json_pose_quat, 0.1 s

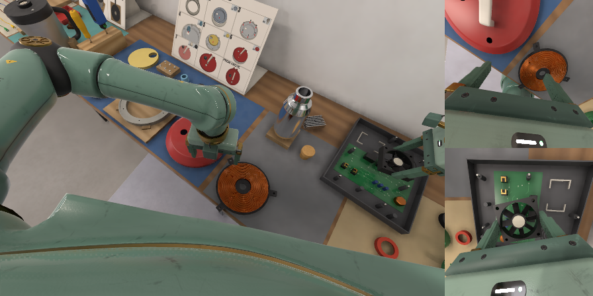R 425 -441 98, 6 25 -97, 97 -25 -1, 79. L 341 75 108, 0 0 -100, 0 -100 0, 110. Base. Camera 119 12 587, 47 9 -88, 18 -98 0
{"right": {"position": [0.425, -0.441, 0.098], "rotation": [0.081, -0.784, -0.608, -0.100], "gripper": 0.079}, "left": {"position": [0.341, 0.075, 0.108], "rotation": [0.000, 1.000, 0.000, 0.000], "gripper": 0.110}, "base": [0.000, 0.000, 0.000]}

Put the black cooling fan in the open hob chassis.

{"right": {"position": [0.452, -0.486, 0.099], "rotation": [0.071, -0.818, -0.562, -0.105], "gripper": 0.069}}
